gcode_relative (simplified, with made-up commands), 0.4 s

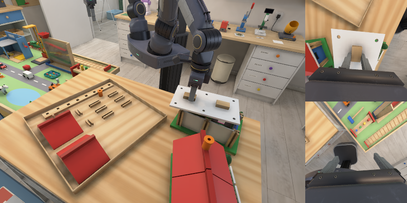R 373 -242 1050, 0 0 -100, 0 -100 0, 110. L 207 641 940, 1 0 -100, -76 -65 0, 29. Base. Camera 620 1011 1345, -40 -65 -65, -87 49 4

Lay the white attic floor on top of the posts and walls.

T2 G91 G1 X-35.7 Y12.9 Z-20.0 A0.0 B0.3 C-8.5 S0.0
